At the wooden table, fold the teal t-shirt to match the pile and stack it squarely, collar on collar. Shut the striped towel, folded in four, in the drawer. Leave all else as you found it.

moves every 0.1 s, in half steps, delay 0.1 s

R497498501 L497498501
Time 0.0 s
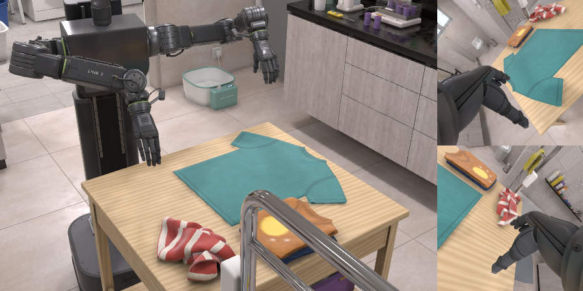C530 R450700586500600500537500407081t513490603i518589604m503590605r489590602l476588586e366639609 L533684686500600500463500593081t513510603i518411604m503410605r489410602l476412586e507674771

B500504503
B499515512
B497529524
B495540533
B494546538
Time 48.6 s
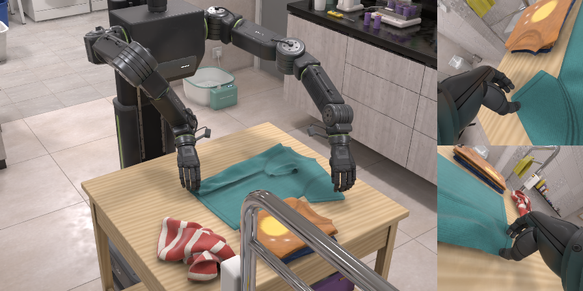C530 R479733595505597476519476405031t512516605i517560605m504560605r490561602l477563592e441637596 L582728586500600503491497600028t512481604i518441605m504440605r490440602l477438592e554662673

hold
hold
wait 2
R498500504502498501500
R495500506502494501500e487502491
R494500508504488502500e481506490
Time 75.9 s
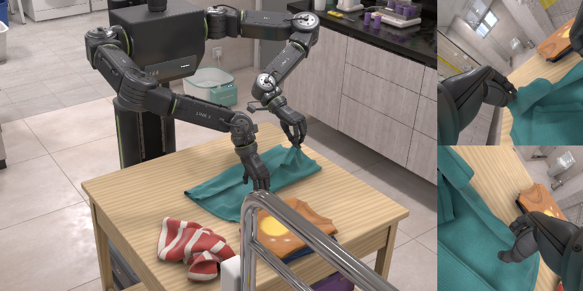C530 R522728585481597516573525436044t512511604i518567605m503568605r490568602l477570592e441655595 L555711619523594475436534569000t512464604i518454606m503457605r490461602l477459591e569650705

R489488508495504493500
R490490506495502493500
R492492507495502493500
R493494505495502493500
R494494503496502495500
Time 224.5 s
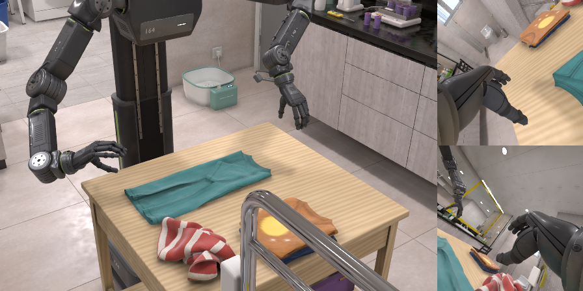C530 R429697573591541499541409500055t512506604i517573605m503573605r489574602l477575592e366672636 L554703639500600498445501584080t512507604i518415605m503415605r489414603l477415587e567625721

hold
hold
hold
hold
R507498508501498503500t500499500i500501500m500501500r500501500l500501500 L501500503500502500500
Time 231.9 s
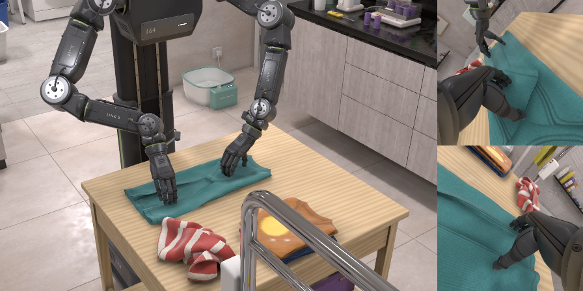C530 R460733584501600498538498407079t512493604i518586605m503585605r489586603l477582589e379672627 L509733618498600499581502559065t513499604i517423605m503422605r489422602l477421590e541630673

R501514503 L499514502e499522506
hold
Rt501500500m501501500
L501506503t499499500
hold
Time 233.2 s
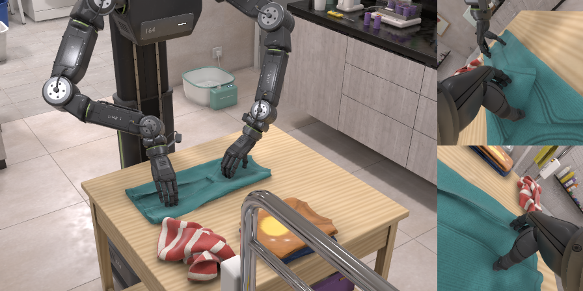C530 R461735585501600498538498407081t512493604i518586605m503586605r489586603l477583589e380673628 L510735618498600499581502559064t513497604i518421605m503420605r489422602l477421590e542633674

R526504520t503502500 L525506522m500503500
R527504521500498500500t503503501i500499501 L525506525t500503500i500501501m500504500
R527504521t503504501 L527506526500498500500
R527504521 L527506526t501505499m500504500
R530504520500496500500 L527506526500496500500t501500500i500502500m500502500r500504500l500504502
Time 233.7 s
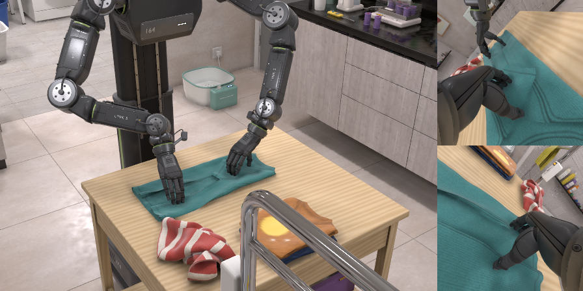C530 R465735588501600498539498408079t512494604i518586605m503586605r489586603l477583588e383675628 L514734622498600498580502560062t512496605i518422606m503421605r489422602l477421590e546633678

R530504520 L526506527t501493500i499505500m500503500r500505500
R530504520500496500500 L527506530503496499500t501486500i499508500m500504500
R530504520500494500500 L525506529502496501500t501491500m500504500r500504500l500503501
R528504519500494500500 L523506530502494501500i500506499m500506500r500506500l500505500
R528504519500494500500m501499501 L521506529500494500500i500506499m500507500r500507500l500507500
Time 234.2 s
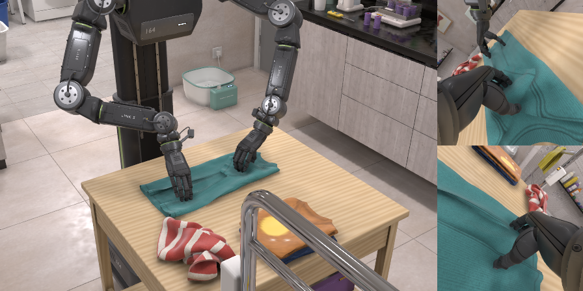C530 R471735592501600498541498409078t513495604i518585605m503586605r489586603l477583588e387677629 L519735627498600498579502562046t512484605i517426606m503424605r489428602l477426592e550633682

R526506516500494500500 L518506530501492498500t501502500i500506500r500507500l500507499
R524506515500492500500 L515506528501492498500i500505500m500506500r500506500l500505500
R523506512500490500500 L511506531500490500500r500505500l500504500
R524506510500488500500 L508506531502488501500
R525506509500484500500m500498500 L506506535502484501500
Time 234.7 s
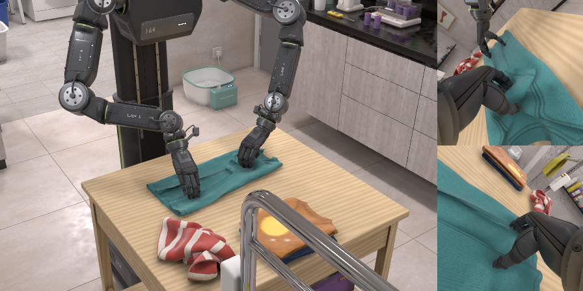C530 R476735594501600498546498411078t513495604i518585606m504586606r489586603l477584588e391678629 L522735631498600498575503566041t512484604i517431605m503430605r490437602l477436592e554632687

R526506507500482500500 L504506536503482499500t501502500
R529506504500478500500i500500499e516490483 L500506538501478498500
R530506502500476500500 L495506540500476500500
R531506501502474501500 L492506541500474500500t501502500
R531504501502472501500m501501501 L488506541502472501500
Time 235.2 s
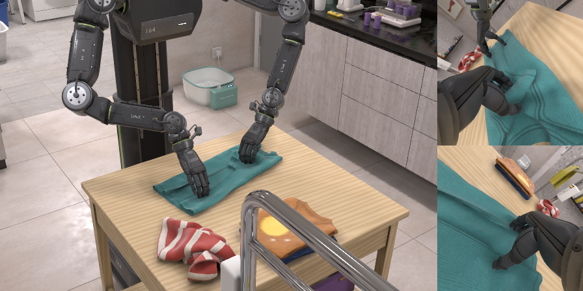C530 R481735595501600498558498418078t514494604i518585605m503584605r489586603l477584588e394677627 L522735638499600498565503576042t512485604i517432605m503430605r490438602l477436592e558632694

R530504500500470500500 L484506539502472501500
R530506498501470498500m501501500 L480506537502470501500
R529506497501470498500i500500501m501501500 L477504535503470499500
R527506496502470501500t500503501 L475506534503470499500
R525504495500470500500m501502500 L473506531502470501500
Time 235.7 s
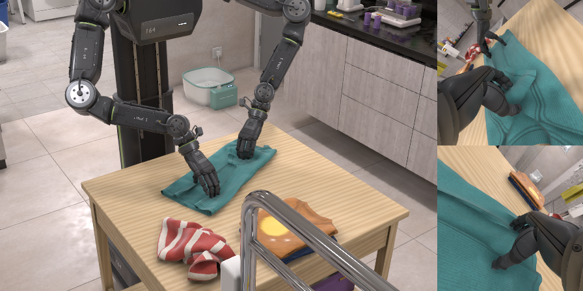C530 R488735595501600498573498431079t515493604i518586605m504585605r489586603l477584588e397675624 L518735645499600498549502587042t512486604i517432605m503431605r490438602l477436592e562635703

R522504496500472500500t499504501 L473506526500472500500
R517504498500478500500 L478506520500480500500
hold
Rt499504501m500501501
hold
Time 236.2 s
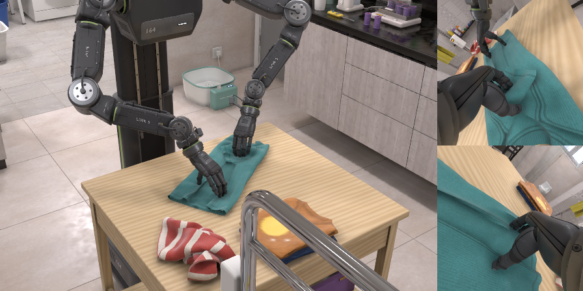C530 R491735594501600498582498443080t514493604i518585606m504586605r489586603l477584588e400672621 L514735648499600497536503593042t512486604i517433605m503431605r490438602l477436592e562641710

R498506499t498504500
Ri500500499m499501500
hold
Rt498503500
hold
hold
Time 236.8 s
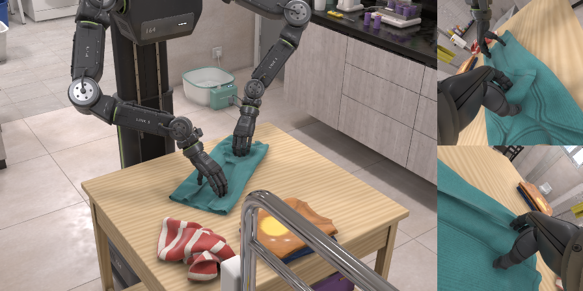C530 R492735594502600498583498444077t513495604i518585605m504585606r489586603l477584588e400672620 L514735648499600497535503594042t512486604i517433605m503431605r490438602l477436592e562641710

Ri500500501
hold
Rm499501500
Rt498502500
hold
hold
Ri500499500
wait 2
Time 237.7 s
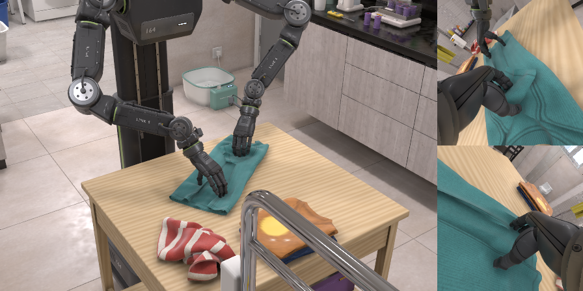C530 R492735594501600498583498444077t513496604i518585605m503586605r489586603l477584588e400672620 L514735648499600497535503594042t512486604i517433605m503431605r490438602l477436592e562641710

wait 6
Rm500501499
hold
hold
Ri499499500
hold
Rm499501501
hold
Ri500499501
hold
hold
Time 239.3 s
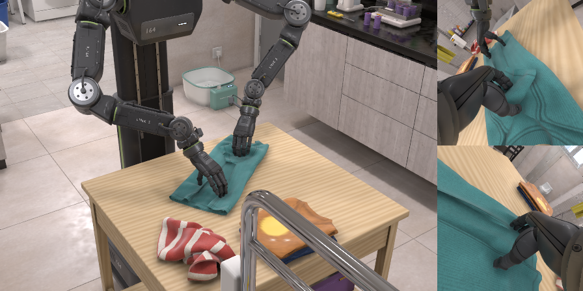C530 R492735594501600498583498444077t513496604i517586605m503586605r489586603l477584588e400672620 L514735648499600497535503594042t512486604i517433605m503431605r490438602l477436592e562641710

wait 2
Ri501499500
L498504504
R498504499m500501501
R497502501 L498502504t501502501i501500501m501501501r500499500l500499500
Lt501507501i501495501m501496501r500492500l500492500
Lt501512500i500490500m500491500r500485500l500485499
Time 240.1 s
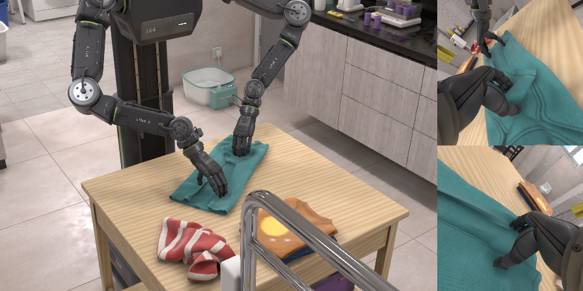C530 R492735594501600498583498444076t513496604i518585605m503585606r489586603l477584588e400672620 L514735648499600497535503594043t512486604i517432605m503431605r489438602l477436592e562641710

Lt500513500i500489500m500490500r500485500l500485498
Rm500501499 Lt500512499i500490499m500491500r500490499
Ri499500500 Lt500509499i500493499m500494500
Lt501507499m500496500r500498500
hold
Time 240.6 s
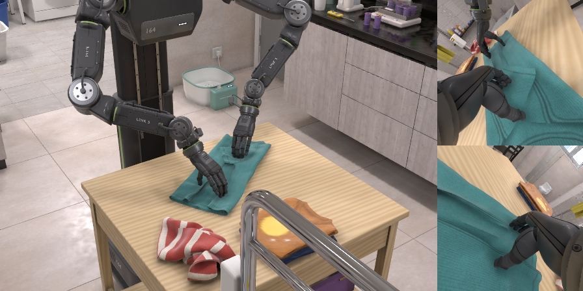C530 R492735594501600498583498444076t512497604i518585605m503586605r489586603l477584588e400672620 L514735649499600498535502594069t512501604i518420605m503420605r489421602l477421590e562641710

hold
Rt500500501 L498502499t500501500
Lt500499500
Ri500501500 Li501500501m500499501
Lt500498501
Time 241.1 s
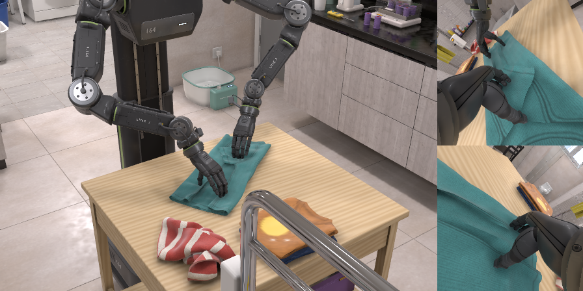C530 R492735594501600498583498444076t512497604i517585605m503586605r489586603l477584588e400672620 L514735649499600498535503594074t513505604i517418605m503419605r489420602l477421590e562641710

Ri501500500 Lt500498501i500501500
Rt501500499 Lt500496501i500499500r500502500l499500500
Lt500489501i500503500m500502500r500504500l500502501
Lt500481500i500508501m500505500
Lt501475499i500512501m500507500
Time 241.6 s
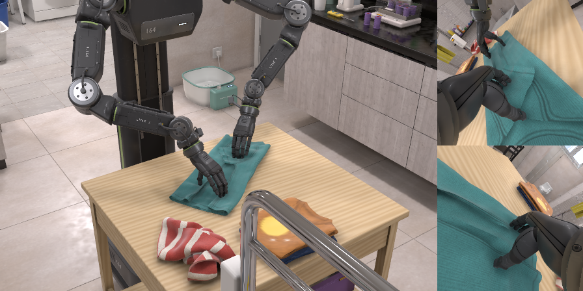C530 R492735594501600498583498444077t513497604i518586605m503586605r489586603l477584588e400672620 L514735649499600498535503594065t513498605i518420606m503420605r489423602l477422591e562641710

Rm500500501 Lt501483499r500503500l500502501
Rm500499501 Lt500492499i500509500m500508500r500507500l500507501
Lt500498499i500509499m500509500r500511500l500510501
Ri499499500 Lt499502499i500507499r500510500l500509500
Lm500506500r500508500l500507500
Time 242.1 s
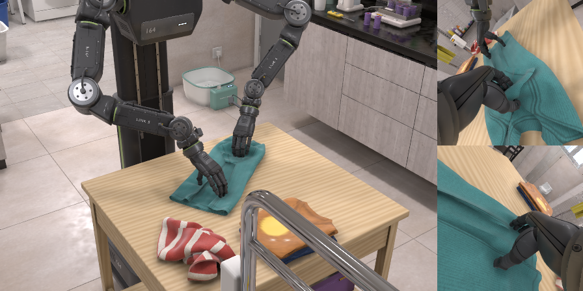C530 R492735594501600498583498444077t513497604i518586605m504586606r489586603l477584588e400672620 L514734648499600497535503594037t514479604i518430606m503429605r489430602l477430592e562641710

Rm500499500 Lt499502500i500504499m500505500r500505500l500505500
Lt500502501i500503500
Lt500502501i500502500
Lr500502500l500501500
Li500502500
Rm499499500 Ll500501500
Lt500501500
Ri501500500
hold
hold
Li500501500
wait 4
Ri499500500
Ri499499501m500499500
hold
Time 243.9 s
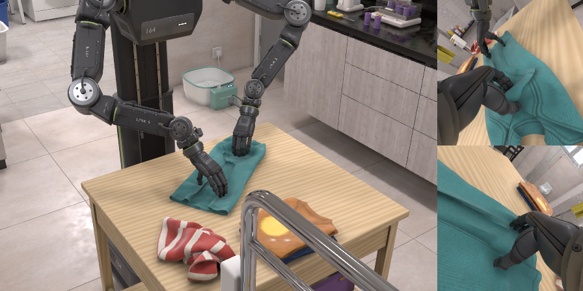C530 R492735594501600498583498444076t513497604i518585605m503586605r489586603l477584588e400672620 L514734648499600497535503594038t513483604i518433605m503433605r490440602l477438592e562641710

Ri500498501
hold
hold
hold
Ri499500500
Ri500501500
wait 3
Rt501500500
hold
hold
Ri500501499
hold
Ri500502499
Rm501500500
Ri500504498m501500500
Ri500504498m500500501
Ri500504498m499500500
Rt500502501i500502497m499498500r500498500l499500500
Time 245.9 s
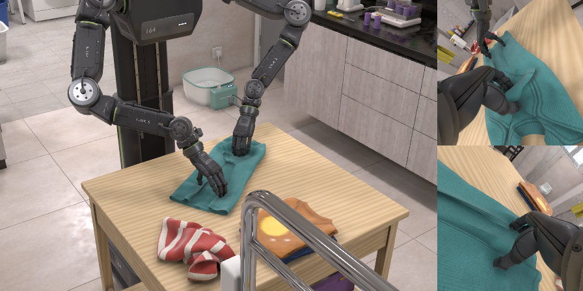C530 R492735594501600498583498444076t513496604i518584606m504586605r489586603l477584588e400672620 L514734648499600497535503594038t513483604i518433605m503433605r490440602l477438592e562641710

Rt501499500i500506497m500502500r500502500l499503499 Lt500504501i500498501m500500501r500497501l500497500
Ri500506497m500503500 Lt500514501i500489501m500490501r500485501l500489499
Ri500504499 Lt500523500i500483500m500482500r500479500l499480497
Ri500499501 Lt500521498i500481498m500481499r500482500l500480495
Rm500502500 Lt500517497i500485497m500484499r500485498
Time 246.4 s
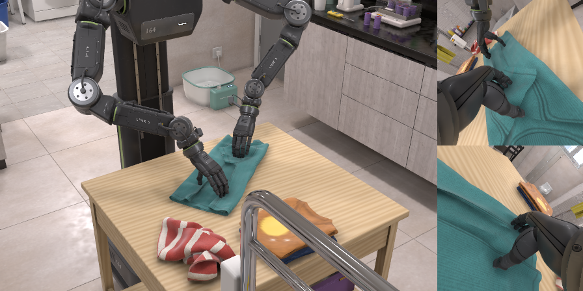C530 R492735594501600498583498444080t514496604i518590603m503588605r489587603l476586587e400672620 L514734649499600497535503594067t512500606i517421606m503421606r489423603l476422591e562641710

Lt500510497i500490497m500489499r500491499l500494497
Ri500499501 Lt500503499m500493499
Lt500499500i500499499l500498499
Lt500497501i500502501
Li500503501m500499500
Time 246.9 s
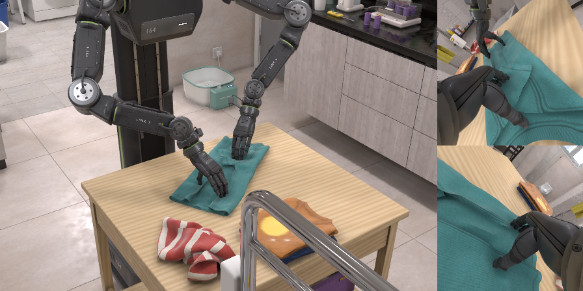C530 R492735594501600498583498444080t514495603i518588605m503589605r489588603l476587586e400672620 L514735649499600498535503594081t513510603i517410604m503408604r489412602l476413587e562641710

Lm500501501
Rm499500500 Li500503501
Rt501500500 Lm500502501
Lm501502501
Rm500499500 Li501502501m501503501
hold
Lm500504500
hold
Lm500504500
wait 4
Li499500500m500503501
hold
hold
Rm500499500 Li500499500
hold
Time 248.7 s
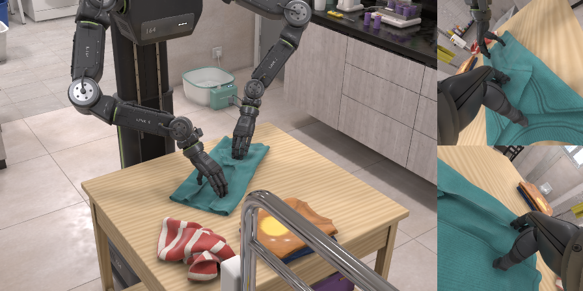C530 R492735594501600498583498444080t514495603i518588605m503588605r489588603l476587586e400672620 L514735648499600497535503594081t512509604i517413605m504412605r489412602l477413587e562641710

hold
Rm500499501
Lm499504501
Rm500498501
hold
Li500498499
hold
hold
Lm500503500
Rm500498500
Li501496499m501503500
hold
Li501496499m501502501
Rm500499500 Lm500502501
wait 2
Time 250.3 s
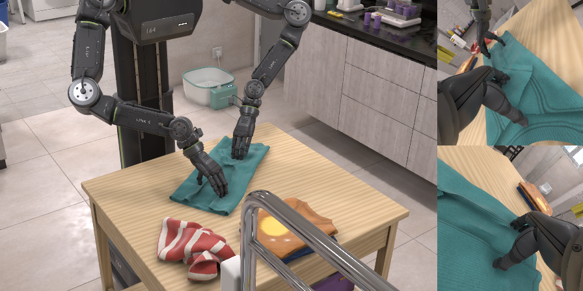C530 R492735594501600498583498444080t514495603i518588605m503587605r489588603l476587586e400672620 L514735648499600497535503594081t512509604i518411604m504413605r489412602l477413587e562641710

Li500501500
Li499502501
hold
hold
hold
Lm500502500
hold
hold
Li500501500
Lm500501501
hold
Li501501501
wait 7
Li499500500
Lm500501500
hold
hold
hold
Rm500499500
Lm501501500
hold
Li501500500
hold
hold
Rt501500500m500500501
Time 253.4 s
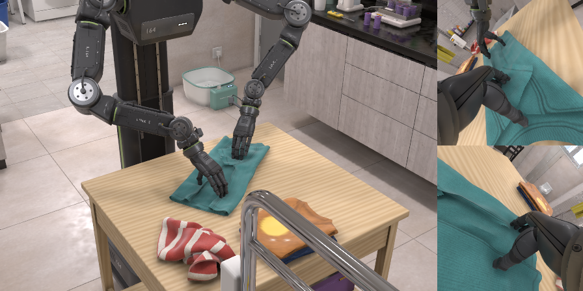C530 R492735594501600498583498444080t514495603i518588605m503588606r489588603l476587586e400672620 L514735648499600498535503594081t512509604i518412605m504412605r489412602l477413587e562641710

Rt500500499 Lm500501501
Rt500501500m500499501 Li500501500
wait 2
Li499501500m500501500
Rm500499500 Li499502500
Li499503500
Li500504501
Li500504501
Li500505502
Rm500499500 Li500506502
Li500506501
Li500506501
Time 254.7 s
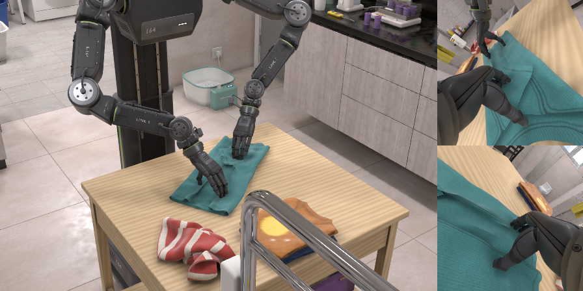C530 R492735594501600498583498444080t514496603i518588605m503588605r489588603l476587586e400672620 L514735648499600497535503594081t512509604i517417606m503413605r489412602l477413587e562641710

hold
hold
hold
Li501505501m499499500
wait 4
Lm500498501
Le498514512
Lm500498500e497530532
Rm500499500 Le494544546
Le490550553
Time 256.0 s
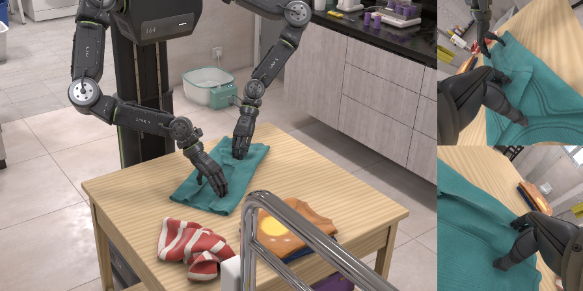C530 R492735594501600498583498444080t514496603i518588605m503588605r489588603l476587586e400672620 L514735648499600497535503594080t512509604i518420607m503413606r489412602l477413587e562643712

Le486554556
Le482556556
Le476558558
Li500503500e470560557
Le464562556
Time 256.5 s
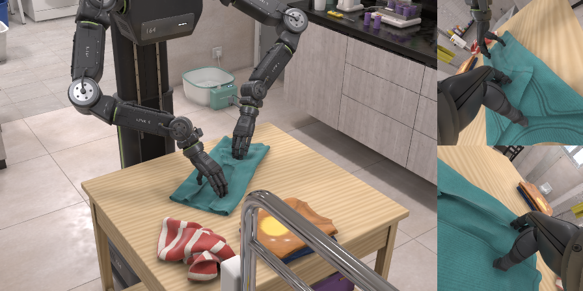C530 R492735594501600498583498444080t514496603i518588605m503588605r489588603l476587586e400672620 L514735648499600498535503594080t512509604i518421607m503412606r489412602l477413587e560653723

Le458564555
Le452566554
Li500503501m499498499e443568552
R499502497500498500500 L499504506501496498500
R502502496500494500500 L494504511501492498500e463538532
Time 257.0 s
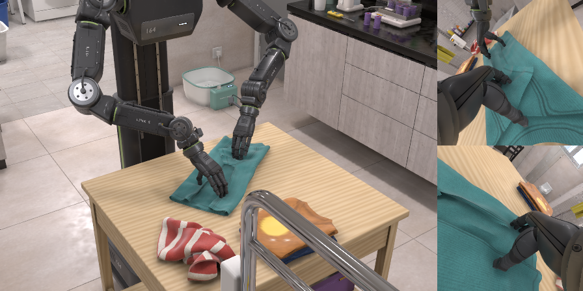C530 R492735594501600498583498444080t514496603i518588605m503588605r489588603l476587586e400672620 L514735648499600498535503594080t512509604i517421606m503412605r489412602l477413587e552665734

R505502496500492500500 L492504511501490498500e474526525
R509502496500488500500 L487504511500488500500m501500500
R513502498500486500500 L483504511502486501500
R515502497502482501500 L480504512502484501500m501501500
R516502499502480501500 L476504512503482499500
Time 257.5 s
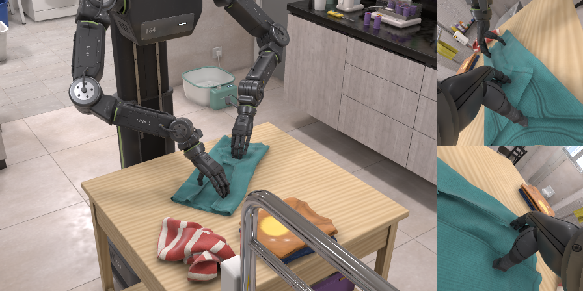C530 R493735593501600498585498448080t514495603i518588605m503587605r489588603l476587586e401671619 L513735650499600497530503595081t512509604i517420607m503411605r489412602l477413587e546671740

R517502498500478500500 L476502512501478498500i501503500m500501501
R519502499500478500500 L474502511501476498500i501502500m500501501
R521502500500476500500m501501500 L471502512501474498500
R524502501500474500500 L469504511503474499500
R524502501500472500500 L469502511502474501500m500501500
